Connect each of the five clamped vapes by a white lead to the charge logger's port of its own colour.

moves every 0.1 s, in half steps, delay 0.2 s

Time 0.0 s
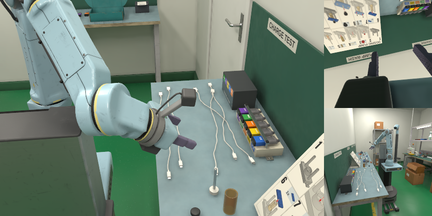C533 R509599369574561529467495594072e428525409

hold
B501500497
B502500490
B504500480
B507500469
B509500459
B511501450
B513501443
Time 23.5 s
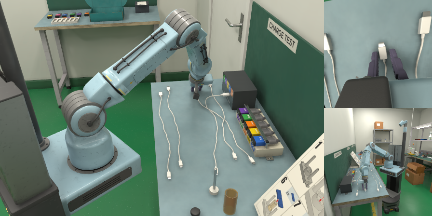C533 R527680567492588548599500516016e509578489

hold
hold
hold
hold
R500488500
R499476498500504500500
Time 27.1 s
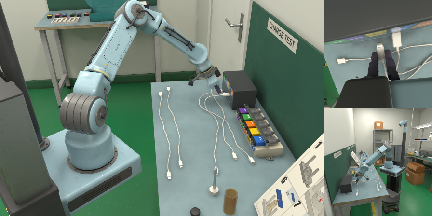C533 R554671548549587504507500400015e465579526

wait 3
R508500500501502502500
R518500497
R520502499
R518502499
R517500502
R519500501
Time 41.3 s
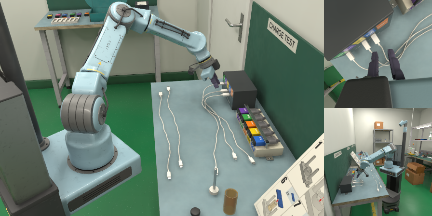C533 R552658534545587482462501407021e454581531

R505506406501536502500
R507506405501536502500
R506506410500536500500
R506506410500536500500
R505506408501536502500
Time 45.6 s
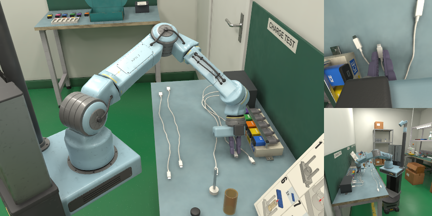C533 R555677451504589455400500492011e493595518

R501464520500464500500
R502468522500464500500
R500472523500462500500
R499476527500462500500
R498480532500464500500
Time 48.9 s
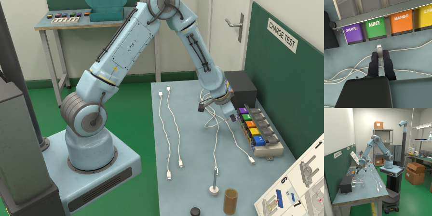C533 R561671492545589503507500400011e493556483

R519500501
R521500503
R523500500
R521500501
R515500500
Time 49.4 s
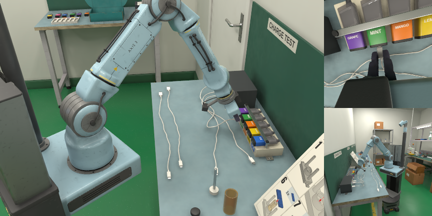C533 R564671492544590503506500400011e494558484

R508500500
R502500500
R498500499
R496500499
hold
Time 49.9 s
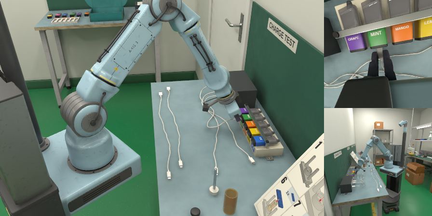C533 R564671492545589503507500400011e494557484

hold
R500500500500500500500
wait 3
R500500500500500500510
R500500500500500500506
hold
hold
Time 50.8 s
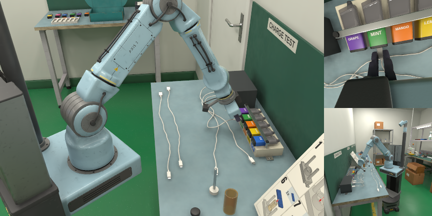C533 R564671492545589503507500400018e494557484

hold
hold
R491488498
R483476496498500501491
R475460484
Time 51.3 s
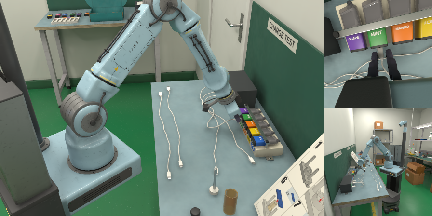C533 R563670492545589503507500400017e493556483

R474452470500500500500
R477456442
R485474419
R497500410499500498500
R506520412
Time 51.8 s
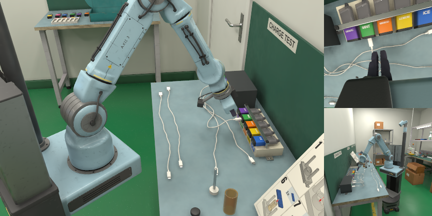C533 R557660480546589503507500400006e487547473

R512536420
R516546428
R515542447
R510530468
R505516486
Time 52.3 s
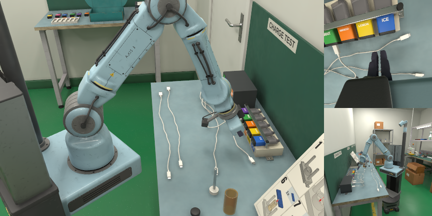C533 R560669460546589503507500400006e499550452

hold
hold
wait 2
R508512498
R517524495
R525536492
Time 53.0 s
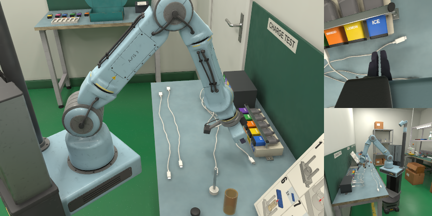C533 R562671458546588503507500400006e501553450

R525540492
R519536495
R508526498
R489514499
R473506499
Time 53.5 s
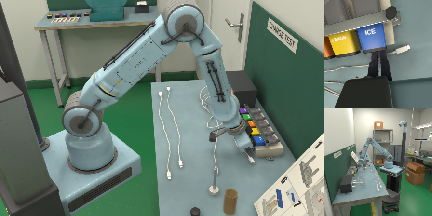C533 R567680457546589503507500400006e509560448

R456502499
R450502497500500500500
R452502498
R462500497
R479494499
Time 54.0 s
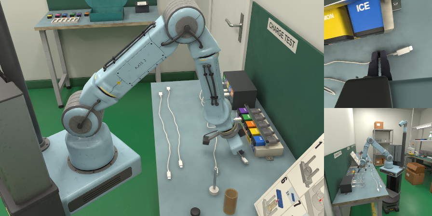C533 R557681456547588503507500400006e507558446

R494488500
R502490501
hold
hold
hold
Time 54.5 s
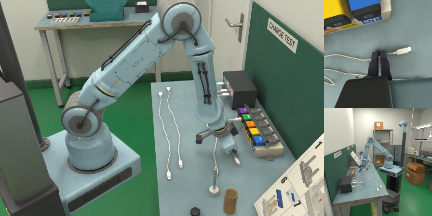C533 R554679456547588503507500400006e505556446

R499486498
R499474498500502500515
R499472498500512500500
R499480498500524500500
R499484498500534500500
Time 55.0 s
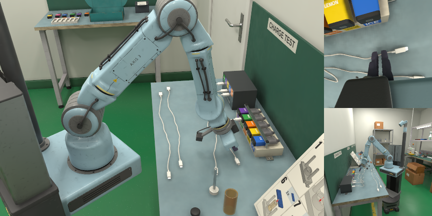C533 R554675455547588501503500400018e502553448

R501484496500538500500
R500484494500538500500
R498486494500538500500
R498488494501538502500
R499490496501536502500
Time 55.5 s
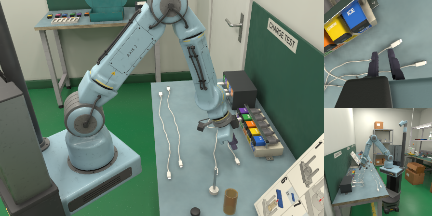C533 R554671454545588486469500405021e496551465

R500490494500538500500
R500492494500538500500
R500494494500538500500
R502494491500538500500
R504496491500538500500
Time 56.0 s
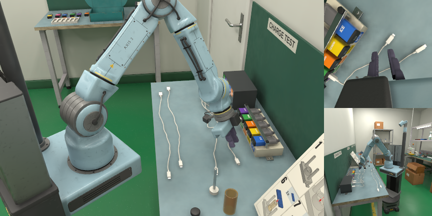C533 R554668452535589471436501423021e490559492

R504498491500536500500
R503500489500536500500
R503502489500538500500
R506506490501538502500
R505506488501538502500
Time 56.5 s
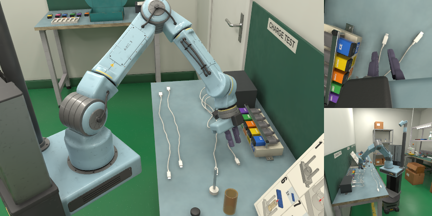C533 R555668450523589461413501451021e488576511

R507508488500536500500
R506508490500532500500
R504506491500526500500
R503504495500516500500
R501502498500508500500
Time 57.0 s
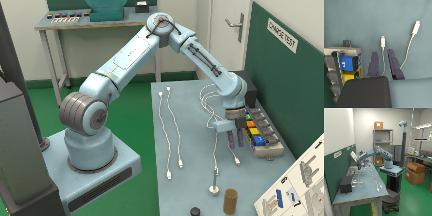C533 R557670448511589456403500476021e492590516

hold
hold
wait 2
R499512496500504500500
R498524492500506500500
R499538488500508500500
